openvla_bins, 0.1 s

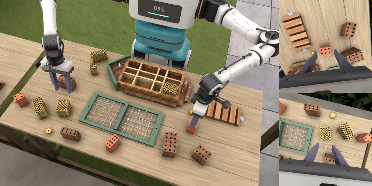R -365 -20 1109, -5 70 71, -97 -21 14, 56. L 252 112 1040, 0 56 83, -44 75 -50, 74. Base. Camera 1029, 1 -56 -83

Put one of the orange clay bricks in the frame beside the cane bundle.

106 129 128 125 135 142 112 128 128 128 128 128 128 146 128 128 128
